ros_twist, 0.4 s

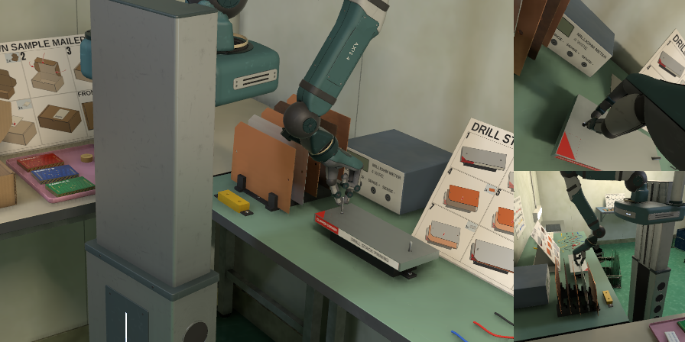R 360 -102 91, 5 -2 -100, 93 -37 5, 0, tips 15 38 124, 16 55 125, 6 44 63. Base. Camera -1028 -1142 849, 67 63 -38, 70 -72 5

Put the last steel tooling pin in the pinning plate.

twist: {linear: {x: 0.001, y: 0.000, z: -0.035}, angular: {x: 0.00, y: 0.00, z: 0.01}}
gripper: {position: 0.000}
thumb: {thumb_x: 0.000, thumb_y: 0.000, thumb_z: 0.000}
index: {index_x: 0.000, index_y: 0.000, index_z: 0.000}
middle: {middle_x: 0.000, middle_y: 0.000, middle_z: 0.000}
cmd_vel: {linear: {x: 0.000, y: 0.000}, angular: {z: 0.000}}
